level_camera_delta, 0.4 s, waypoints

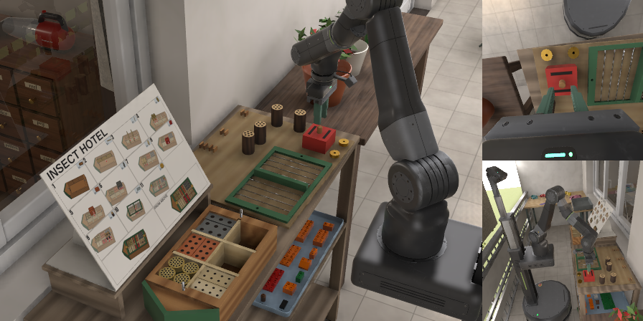R 231 1045 1698, 0 100 0, -48 0 -87, 32. Base. Camera 1995, 0 58 82, 100 0 0

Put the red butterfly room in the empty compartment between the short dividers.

R500542501501501500500 B500500500
